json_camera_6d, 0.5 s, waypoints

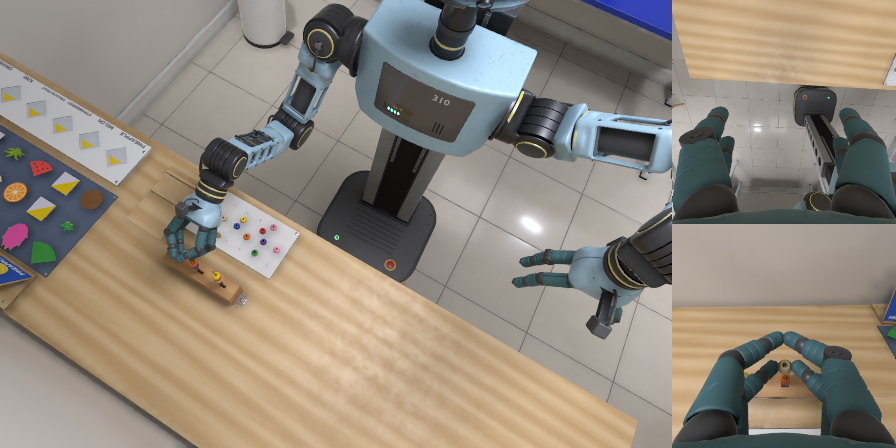R -321 62 896, -46 86 21, -86 -49 14, 0, tips 19 -7 130, 19 6 130, -19 15 131, -19 -13 131. L 349 103 654, -6 37 93, -88 -45 12, 112, tips 19 66 131, 19 -66 131, -19 -66 131, -19 66 131. Base. Camera 1078, 6 -37 -93
{"right": {"position": [-0.321, 0.062, 0.896], "rotation": [-0.227, 0.111, -0.968, -0.858, -0.492, 0.145], "gripper": 0.000, "thumb": [0.019, -0.007, 0.130], "index": [0.019, 0.006, 0.130], "middle": [-0.019, 0.015, 0.131], "ring": [-0.019, -0.013, 0.131]}, "left": {"position": [0.349, 0.103, 0.654], "rotation": [-0.464, 0.812, -0.354, -0.884, -0.451, 0.122], "gripper": 0.112, "thumb": [0.019, 0.066, 0.131], "index": [0.019, -0.066, 0.131], "middle": [-0.019, -0.066, 0.131], "ring": [-0.019, 0.066, 0.131]}, "base": [0.000, 0.000, 0.000]}

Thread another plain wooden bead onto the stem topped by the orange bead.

{"right": {"position": [-0.324, 0.079, 0.938], "rotation": [-0.226, 0.110, -0.968, -0.858, -0.492, 0.144], "gripper": 0.000, "thumb": [0.019, -0.005, 0.130], "index": [0.019, 0.003, 0.129], "middle": [-0.019, 0.010, 0.129], "ring": [-0.019, -0.008, 0.129]}, "left": {"position": [0.349, 0.103, 0.654], "rotation": [-0.464, 0.812, -0.354, -0.884, -0.452, 0.121], "gripper": 0.112, "thumb": [0.019, 0.066, 0.131], "index": [0.019, -0.066, 0.131], "middle": [-0.019, -0.066, 0.131], "ring": [-0.019, 0.066, 0.131]}, "base": [0.000, 0.000, 0.000]}
